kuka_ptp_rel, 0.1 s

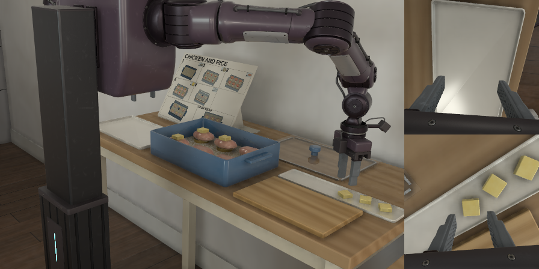R joints 95 64 -123 83 -62 6 -42, 474 -439 62, 0 0 -100, -47 -88 0, 44. L joints 118 78 -129 120 -77 -1 -141, 374 350 153, 0 0 -100, -100 1 0, 76. Torso joints 855. Base. Camera -621 -1003 560, 66 68 -31, 73 -69 2

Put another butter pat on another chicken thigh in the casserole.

R: PTP_REL {A1 -1.05, A2 -0.47, A3 -0.06, A4 -0.66, A5 1.00, A6 0.00, A7 -0.01}
